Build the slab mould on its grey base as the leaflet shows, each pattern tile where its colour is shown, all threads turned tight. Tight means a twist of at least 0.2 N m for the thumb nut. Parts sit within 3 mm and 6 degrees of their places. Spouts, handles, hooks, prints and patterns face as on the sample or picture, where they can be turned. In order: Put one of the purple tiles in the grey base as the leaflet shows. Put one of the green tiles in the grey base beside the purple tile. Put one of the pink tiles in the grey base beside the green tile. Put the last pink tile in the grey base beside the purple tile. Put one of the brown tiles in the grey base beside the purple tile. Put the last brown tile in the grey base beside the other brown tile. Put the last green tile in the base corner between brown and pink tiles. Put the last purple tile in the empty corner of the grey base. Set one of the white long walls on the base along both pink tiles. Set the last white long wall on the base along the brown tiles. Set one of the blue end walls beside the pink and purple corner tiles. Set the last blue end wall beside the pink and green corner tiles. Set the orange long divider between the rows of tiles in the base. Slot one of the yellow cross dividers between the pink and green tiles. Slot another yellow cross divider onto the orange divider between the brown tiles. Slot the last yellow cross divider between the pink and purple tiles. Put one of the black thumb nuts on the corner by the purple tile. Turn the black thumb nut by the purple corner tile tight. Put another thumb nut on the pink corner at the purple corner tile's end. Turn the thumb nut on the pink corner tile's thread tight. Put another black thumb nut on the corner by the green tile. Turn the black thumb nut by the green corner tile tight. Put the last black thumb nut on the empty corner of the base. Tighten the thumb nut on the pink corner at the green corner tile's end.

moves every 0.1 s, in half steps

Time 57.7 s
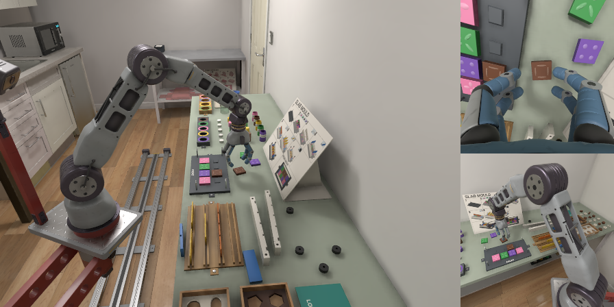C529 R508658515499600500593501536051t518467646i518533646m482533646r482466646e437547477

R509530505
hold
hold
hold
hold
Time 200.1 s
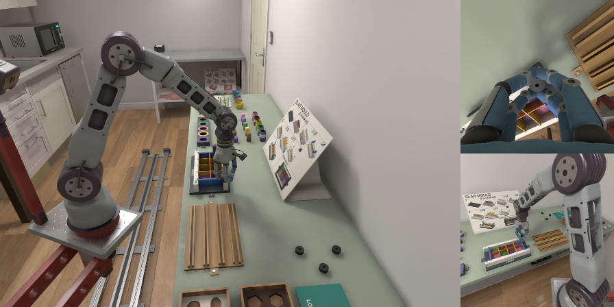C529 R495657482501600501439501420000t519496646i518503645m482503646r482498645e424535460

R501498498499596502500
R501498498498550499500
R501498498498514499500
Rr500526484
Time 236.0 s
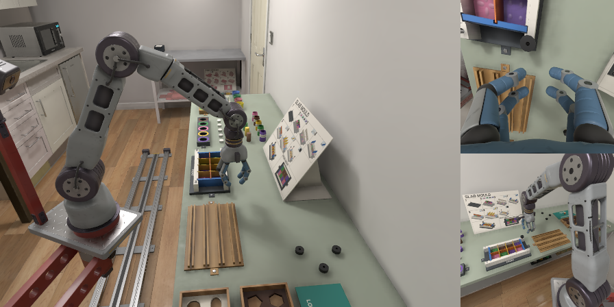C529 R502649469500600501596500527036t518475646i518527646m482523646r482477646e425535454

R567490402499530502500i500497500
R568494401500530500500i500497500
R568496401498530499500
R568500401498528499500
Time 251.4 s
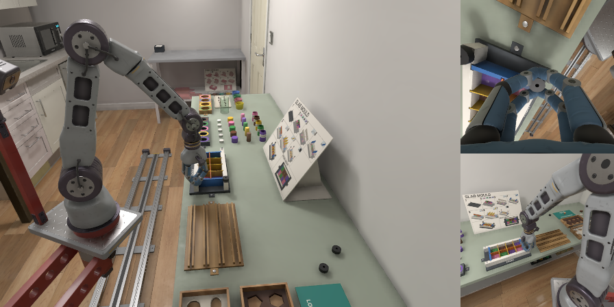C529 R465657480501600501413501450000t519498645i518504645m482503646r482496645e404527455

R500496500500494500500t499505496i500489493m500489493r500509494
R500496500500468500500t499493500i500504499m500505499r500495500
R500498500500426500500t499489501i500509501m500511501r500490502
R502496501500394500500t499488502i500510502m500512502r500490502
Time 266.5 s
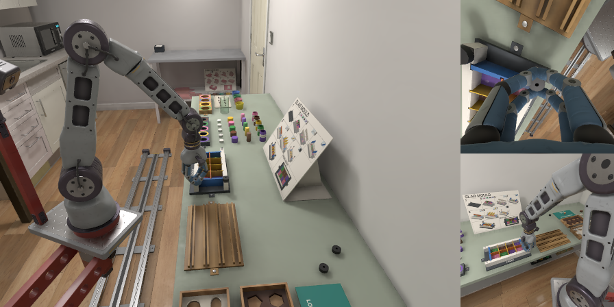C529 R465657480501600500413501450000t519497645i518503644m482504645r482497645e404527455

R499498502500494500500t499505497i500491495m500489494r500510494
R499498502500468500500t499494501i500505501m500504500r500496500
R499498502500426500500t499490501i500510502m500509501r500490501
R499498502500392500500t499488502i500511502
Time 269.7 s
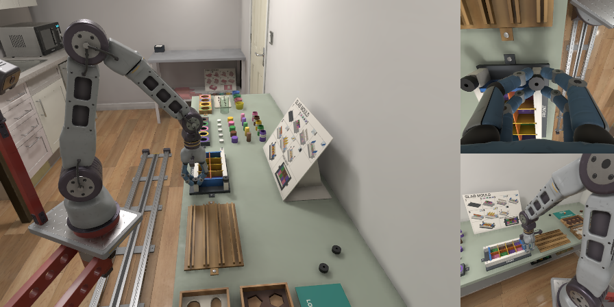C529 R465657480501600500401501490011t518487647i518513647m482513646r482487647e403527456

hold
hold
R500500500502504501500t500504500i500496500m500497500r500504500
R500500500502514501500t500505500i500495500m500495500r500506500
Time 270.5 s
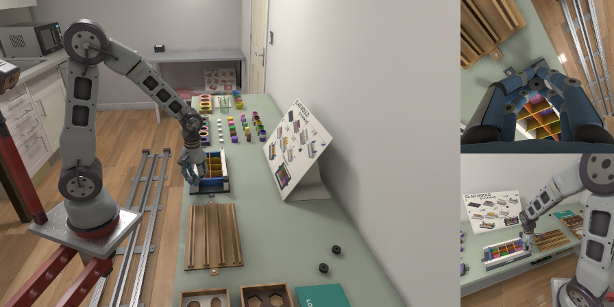C529 R465657480501600500414500551002t518489646i518507647m482508647r482494647e403527455

R498500499500620500500t500510496i500489494m500489494r500511494
R498500499499620502500t500517493i500479488m500479488r500521487
R498500499499620502500t500520489i500473483m500473483r500528482
R498498499500620500500t500518490i500475484m500474484
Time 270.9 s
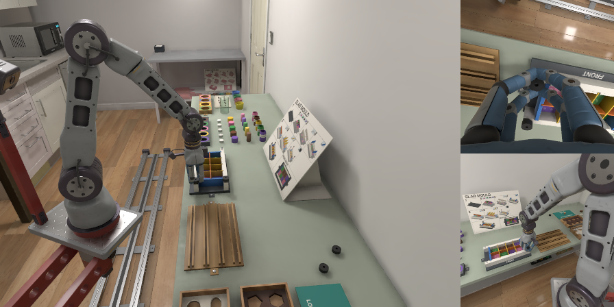C529 R465657480500600500480500598000t519496644i518502644m482506645r482496645e404527456

R498498499500620500500i500478486r500526484
R498498499500620500500m500474485
R498498499499620502500t499516491
R498498499500620500500
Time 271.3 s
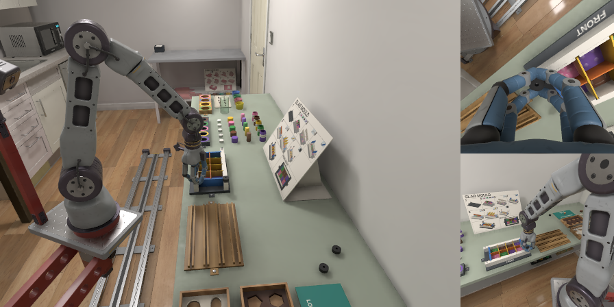C529 R465657480500600500559500581000t519495645i518502644m482507645r482497645e404527456

R498498499500620500500
R496498500500620500500
R497498501502620501500
R497498501502620501500
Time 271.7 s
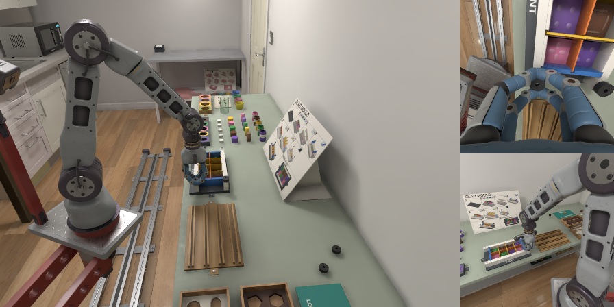C529 R465657480500600501598500521000t519496645i518502644m482505645r482498645e404527455

R497498501500620500500
R497498501500620500500i500477486
R497498501500620500500
R497498501499620502500
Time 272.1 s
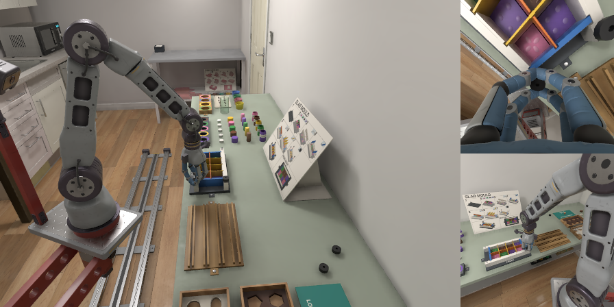C529 R465657480501600501575500433000t519496644i518502644m482506645r482499644e404527455

R497498501499620502500
R497498501500620500500
R498496499500620500500
R498498499499620502500m500473484
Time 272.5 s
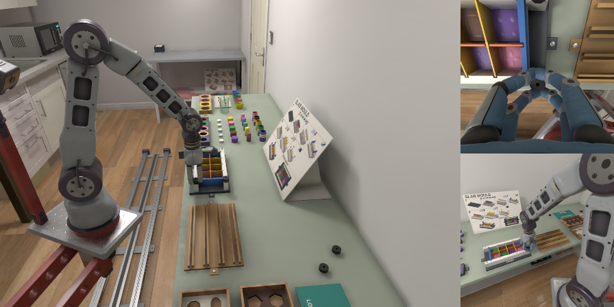C529 R465657480501600501501501400000t519494645i518501644m482507646r482500644e404527455

R497498501499620502500
R497498501500620500500
R497498501500620500500t500518490m500472483
R497498501500614500500
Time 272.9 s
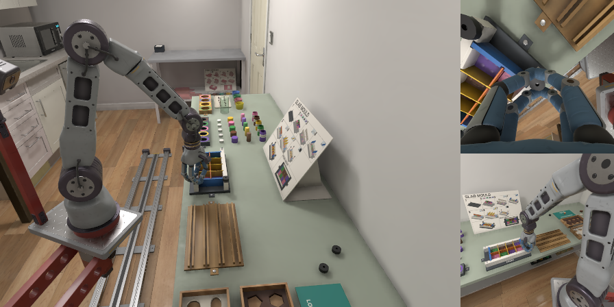C529 R465657480501600501427501432000t519493646i518500643m482508647r482501644e404527455

R497498501499574502500
R497496501500532500500
hold
hold
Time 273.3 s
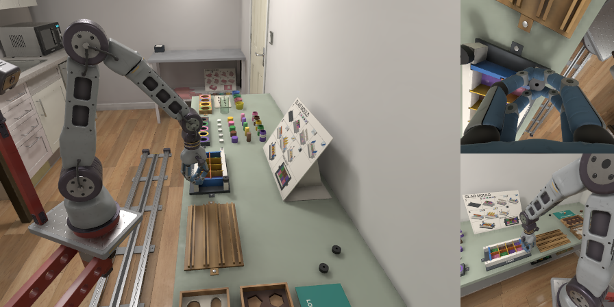C529 R465657480501600500413501450000t519491647i518499643m482510647r482501643e404527455

Rm500469482r500521487
R499496502500498500500t500519490i500484490m500473484r500517489
R499496502500494500500t500506495i500499497m500488492r500501497
R499496502500472500500t500492499i500517502m500506498r500483502
R497496501500438500500t500487500i500524504m500512500r500476504
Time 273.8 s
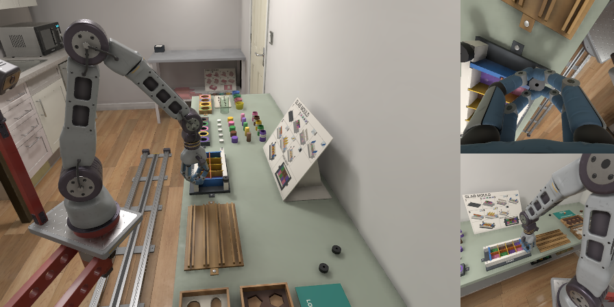C529 R465658480501600500417501444000t519488646i518500642m482511646r482500642e404527455

R499496502500412500500i500527505r500475505
R499496502500400500500i500525504r500477504
R500500500500398500500i500508501m500504500r500493501
R500500500500400500500i500499500r500500499
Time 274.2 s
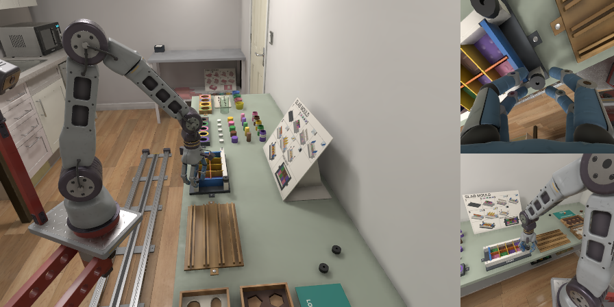C529 R465657480501600501468501405035t519477647i518528647m482522647r482474647e403527455

R500500500500402500500r500503500
R500500500500400500500i500496500r500502500
R500500500500400500500i500498500
R500500500500400500500
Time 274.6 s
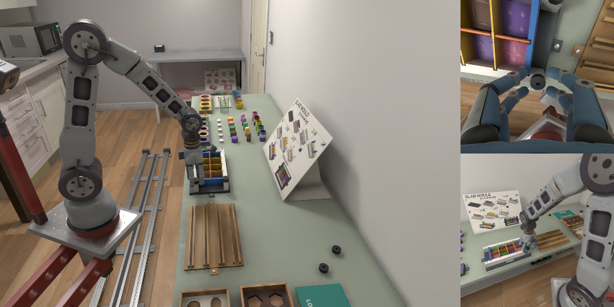C529 R465657480501600501536500407030t519477647i518523647m482523647r482476647e403527455

R500500500500400500500
R500500500500400500500
R498500495500412500500
R496500486500434500500
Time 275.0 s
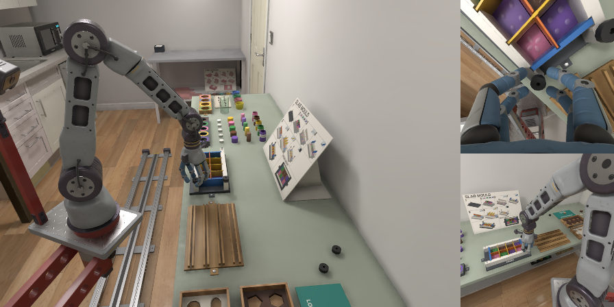C529 R465657480501600501586500450030t519477647i518523647m482523647r482477647e403527455

R494500481500454500500
R495500479500464500500
R498500483500472500500
hold
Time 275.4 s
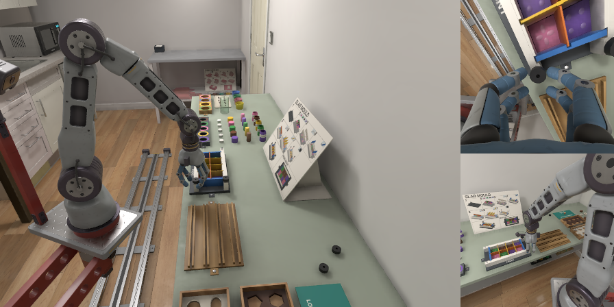C529 R464657476500600501597500476030t519477647i518523647m482523647r482477647e402526454

R499500497
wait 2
Rt500502500i500498500m500498500r500502500
Rt500506500i500495500m500495500r500506500
Ri500495500
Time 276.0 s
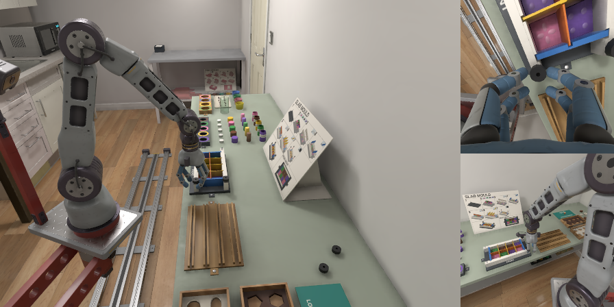C529 R464657475500600501597500477027t519479647i518522647m482521647r482479647e402526454

Rt500506500i500499500m500495500r500506500
Rt500501500m500495500r500506500
R500500500i500500499m500495500r500506500
Rm500495500r500506500
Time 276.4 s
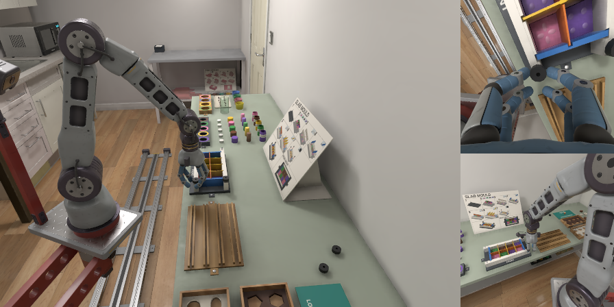C529 R464657476500600501597500477024t519482647i518522647m482515647r482486647e402526454

Rm500495500r500506500
Rm500495500r500506500
Rm500495500r500506500
Rm500495500r500505500
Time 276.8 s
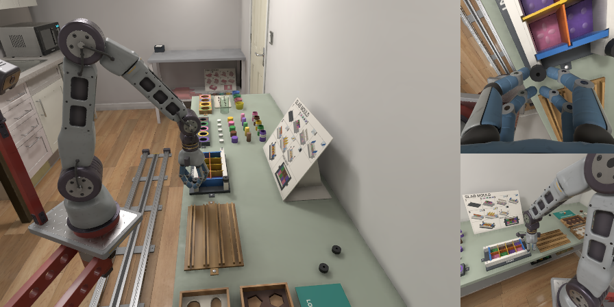C529 R464657475500600501597500477024t519482647i518522647m482510647r482493647e402526454

Rm500495500
Rt500508497i500491497m500492496r500509495
Rt500519492i500474490m500476486r500525485
Rt500529485i500461479m500464474r500537472
Rt499531483i500458476m500462471r500539469
R500498500500502500500m500462471
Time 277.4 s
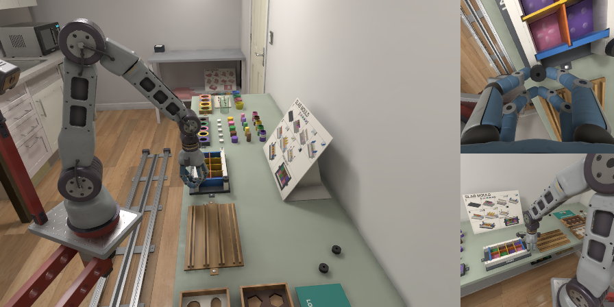C529 R464657475500600500597500477019t519484646i518520646m482506645r482497646e402526454

R497498501500514500500
R497498501500526500500t500530483
R496498500500532500500
R495498502500534500500
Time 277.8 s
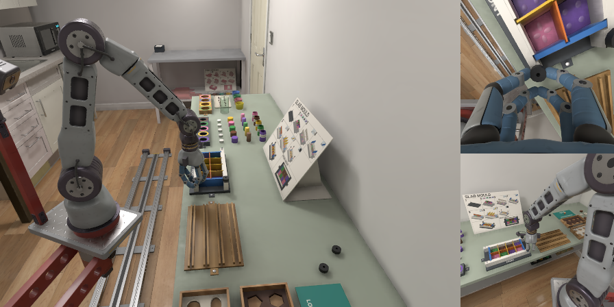C529 R463657476500600500593500463019t518484646i518520646m482506645r482497645e402526454

R495498502500536500500
R495498502500536500500
R495498502500536500500
R495498502500536500500
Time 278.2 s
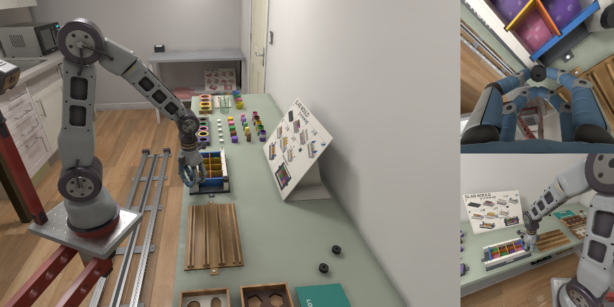C529 R463657476500600500583500445019t517485646i518520646m482506645r482497645e401526454

R495498502500538500500
R496500503500536500500
R497500501500524500500
hold
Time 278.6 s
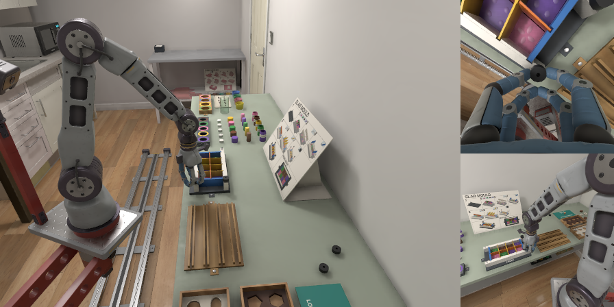C529 R462657477500600500568500427019t517484646i518520646m482506645r482497645e401526454

Rt502530483i499459476
Ri499459476
Ri498459476
R498498499500512500500i498459476
R497498501500528500500i498459476
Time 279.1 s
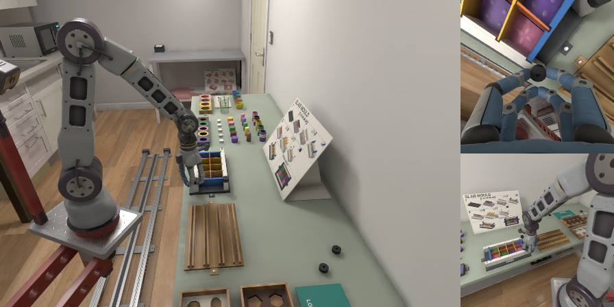C529 R462657477500600500566500425019t517484646i518520646m482506645r482497645e401526454

R496498503500532500500i498459476
Ri498459476
Ri498459476
Ri497459476
Ri497459476
Rt502524488i498467484m500470480r500531479
Rt501508497i499488496m500489495r500512494
Rt500499500i500500501m500500501r500500501
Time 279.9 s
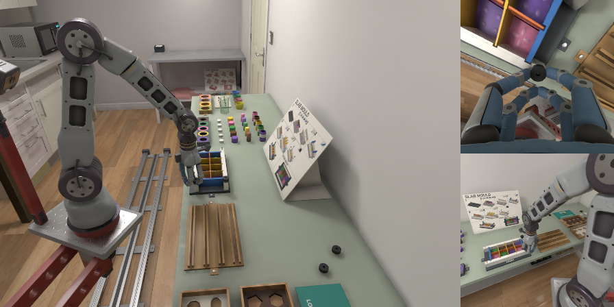C529 R461657478500600500556500417020t517484646i518520646m482506646r482496646e400526454

Ri500501500m500501500r500499500
hold
R500498500t500500499i500500499m500500499r500500499
Rt500498499i500502499m500502499r500498499
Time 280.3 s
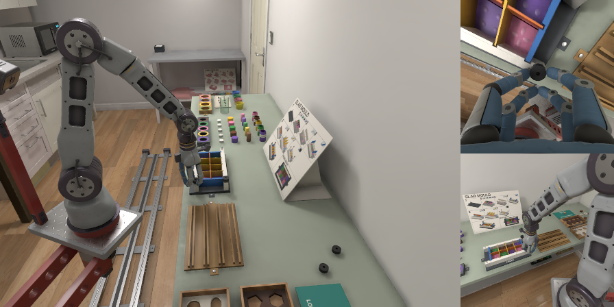C529 R461657477500600500555500417025t517482647i518522646m482508646r482494646e400526454

Rt501494500i500506500m500508500r500492500
R500496500t501492500i500508500m500513500r500487500
R500488500t501496501i500505501m500512501r500486501
R500478500t501500500i500501500
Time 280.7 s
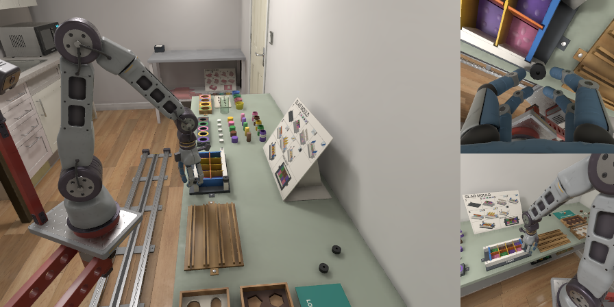C529 R461656477500600500555500416038t518475647i518529646m482519646r482483646e399526453

R500466500r500494500
R500458500t500502500i500497500r500497500
R500454500i500497500m500501500
R502456501i500497500
